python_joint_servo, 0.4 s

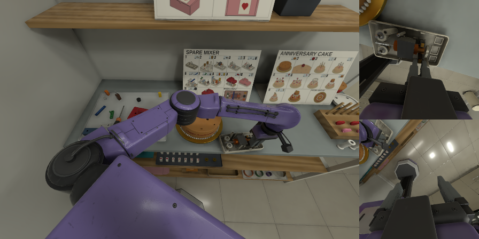R joints 163 74 57 118 8 -152 109, 342 -320 375, 0 0 -100, 0 -100 0, 94. L joints 85 -11 86 54 -60 -103 134, 510 -129 67, -2 0 -100, 60 -80 -1, 11. Torso joints 780. Base. Head 31 55. Camera 112 37 624, 49 29 -82, 52 -86 0
right.servo_j([2.837, 1.285, 0.997, 2.056, 0.143, -2.650, 1.911])
right.gripper.move(0.094)
left.servo_j([1.479, -0.191, 1.507, 0.944, -1.043, -1.792, 2.343])
left.gripper.move(0.011)
torso.move(0.780)
base.move(0.000, 0.000, 0.000)
head.move(0.541, 0.962)

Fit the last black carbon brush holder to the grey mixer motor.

right.servo_j([2.836, 1.286, 0.998, 2.057, 0.141, -2.649, 1.910])
left.servo_j([1.456, -0.196, 1.487, 0.929, -1.070, -1.755, 2.319])
left.gripper.move(0.000)
head.move(0.539, 0.962)
